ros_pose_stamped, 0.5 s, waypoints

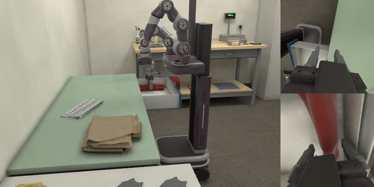R 225 -360 49, 0 -1 -100, 2 -100 1, 92. L 321 206 319, -1 1 -100, 100 -1 -1, 51. Base. Camera 465 1915 759, -6 -94 -32, -100 7 -2
right_pose: {position: {x: 0.2248, y: -0.3604, z: 0.0487}, orientation: {x: 1.000, y: 0.012, z: 0.000, w: 0.006}}
right_gripper: {position: 0.0917}
left_pose: {position: {x: 0.3213, y: 0.2058, z: 0.3190}, orientation: {x: -0.711, y: -0.703, z: 0.000, w: 0.005}}
left_gripper: {position: 0.0506}
base: {forward: 0.0000, left: 0.0000, turn_left: 0.000}

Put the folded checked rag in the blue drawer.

right_pose: {position: {x: 0.2305, y: -0.3587, z: 0.1709}, orientation: {x: 1.000, y: 0.013, z: 0.000, w: 0.006}}
left_pose: {position: {x: 0.3212, y: 0.2058, z: 0.3189}, orientation: {x: -0.711, y: -0.703, z: 0.001, w: 0.005}}
